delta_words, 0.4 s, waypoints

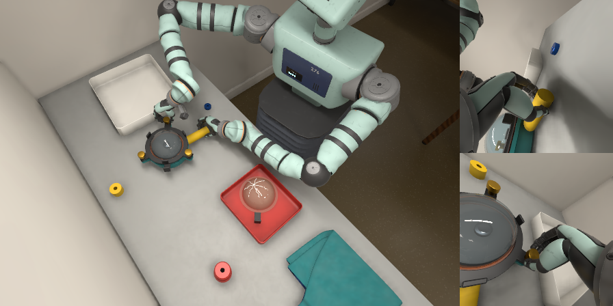R -233 891 630, 0 100 0, -100 0 9, 20, tips 13 22 104, 18 55 105, 3 55 105. L -94 956 622, -54 84 -1, 56 35 -75, 25, tips 12 -20 104, 17 -58 105, 5 -58 105. Base. Camera 979, 1 88 48, 100 -1 0

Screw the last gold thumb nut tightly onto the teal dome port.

R right 2 down 1 away 2 ccw 49 tipright 1 open 9t499494500i500506500m500506500 L right 1 ccw 1 close 15t509449464i501539477m498525487 B500500500
